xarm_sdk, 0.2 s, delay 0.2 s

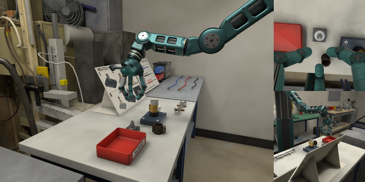R 568 271 169, 0 0 -100, -8 -100 0, 34, tips 0 -25 153, 22 12 152, -22 12 153. Base. Camera 46 781 369, 68 -70 -24, -72 -70 0
arm.set_servo_cartesian([568.3, 270.6, 168.9, 179.8, 0.2, -4.5])
arm.set_gripper_position(193)
arm.move_thumb(0.0, -25.5, 152.6)
arm.move_index(21.5, 12.4, 152.3)
arm.move_middle(-21.5, 12.4, 152.6)
base.move(0.0, 0.0, 0.0)

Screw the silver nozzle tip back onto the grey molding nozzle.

arm.set_servo_cartesian([568.4, 270.6, 159.6, 179.9, 0.2, -4.4])
arm.move_thumb(0.0, -25.7, 153.1)
arm.move_index(21.7, 12.8, 153.0)
arm.move_middle(-21.9, 12.5, 152.8)
